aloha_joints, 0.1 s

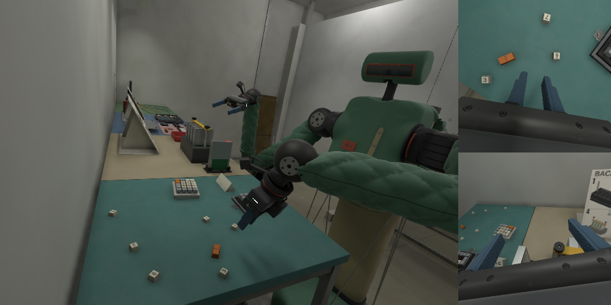R joints 13 40 33 144 -124 91 6, 564 -468 295, 93 13 -35, 18 -98 12, 110. L joints 88 45 -90 108 -88 66 -9, 771 89 81, 12 -38 -92, -95 -31 1, 26. Torso joints 597. Base. Camera 1094 442 391, -53 -80 -28, -84 51 15
[1.542, 0.782, -1.571, 1.884, -1.533, 1.154, -0.164, 0.24, 0.235, 0.696, 0.577, 2.518, -2.165, 1.585, 0.108, 1.00, 0.597, 0.000, 0.000, 0.000]

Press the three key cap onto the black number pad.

[1.532, 0.803, -1.575, 1.806, -1.549, 1.132, -0.152, 0.24, 0.230, 0.692, 0.578, 2.519, -2.167, 1.583, 0.104, 1.00, 0.599, 0.000, 0.000, 0.000]
